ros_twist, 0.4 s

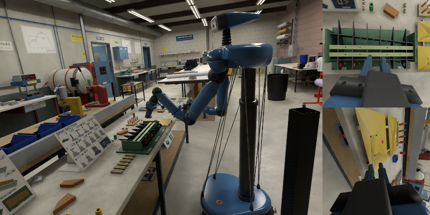R 562 -307 851, 81 7 -59, 58 6 81, 16. L 632 153 989, 47 -4 -88, -8 -100 0, 26. Base. Camera -33 1493 1434, 36 -90 -25, -93 -35 -9

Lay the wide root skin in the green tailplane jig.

right_twist: {linear: {x: 0.008, y: -0.097, z: -0.088}, angular: {x: 0.04, y: -0.36, z: 0.00}}
right_gripper: {position: 0.016}
left_twist: {linear: {x: 0.000, y: 0.000, z: 0.000}, angular: {x: 0.00, y: 0.00, z: 0.00}}
left_gripper: {position: 0.026}
cmd_vel: {linear: {x: 0.000, y: 0.000}, angular: {z: 0.000}}
